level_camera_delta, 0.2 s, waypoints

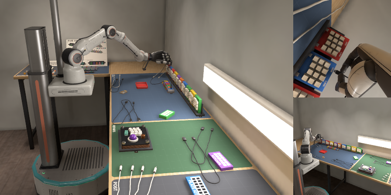R 228 523 2304, 89 16 -43, 44 0 90, 0, tips 26 52 155, 26 77 157, 9 64 88, -14 62 78, -32 60 71. Base. Camera 659, 0 35 94, 100 -1 0

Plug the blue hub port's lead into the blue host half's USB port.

R498501501500500500501t502518488i501491497m500500501r500499501l501500501 B500500500
